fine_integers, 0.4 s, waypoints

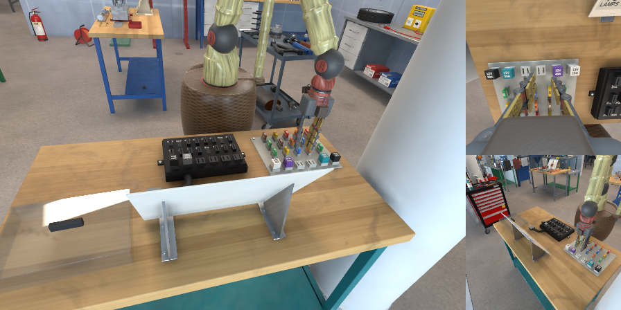R 478 259 104, 1 -1 -100, 13 -99 1, 36. Camera 1174 -133 606, -77 16 -61, 13 99 9
47826,25871,10411,31204,2052,137,3581

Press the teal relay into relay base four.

47263,35243,8761,31327,2064,139,3580
